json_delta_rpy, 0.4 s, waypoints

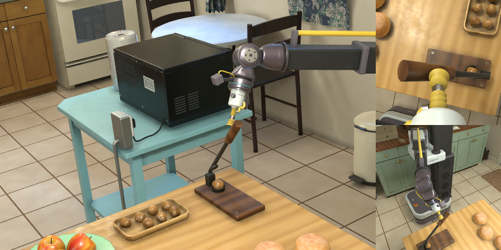R 323 900 252, -19 50 -85, 92 39 2, 40. Camera -961 1783 922, 80 -47 -39, -54 -84 -9

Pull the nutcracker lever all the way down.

{"arm": {"position": {"x": -70.9, "y": 0.4, "z": -74.4}, "rotation": {"roll": 1.1, "pitch": -6.6, "yaw": -4.0}}}
